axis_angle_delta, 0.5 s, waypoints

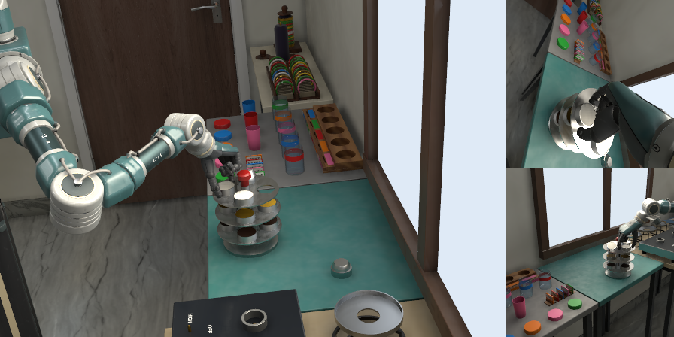R 484 -230 969, 15 -14 -98, 69 72 0, 37, tips 15 11 125, 15 82 125, 7 44 74, -10 40 66, -21 39 59. Base. Camera 125 -1631 1745, 26 85 -46, 94 -34 -9

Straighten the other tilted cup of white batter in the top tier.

position: 0.3 1.4 3.3; rotation: -0.44 -0.41 -0.80 7.7; gripper: 3.7; thumb: 0.0 0.0 0.0; index: 0.0 0.1 0.0; middle: 0.0 0.0 0.0; ring: 0.0 0.0 0.0; little: 0.0 0.0 0.1
base: 0.0 0.0 0.0
